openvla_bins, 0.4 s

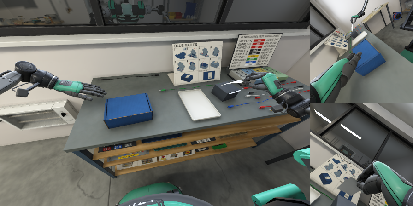R 482 -117 549, -31 -22 92, -17 -94 -28, 0, tips 15 41 124, 21 51 125, 4 52 125, -12 46 121, -28 49 110. L -352 -1 524, 11 67 73, -96 26 -10, 30, tips 56 -104 75, 27 -143 97, 4 -154 102, -18 -145 98, -40 -123 85. Base. Head -12 41. Camera 496, 2 -70 -72

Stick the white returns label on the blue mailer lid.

56 135 118 128 131 130 0 128 128 128 128 128 128 128 128 128 128 128 128 128 128 128 128 128 128 128 128 128 78 128 128 128 128 128 128 128 128 128 128 128 128 128 128 128 128 128 128 128 128
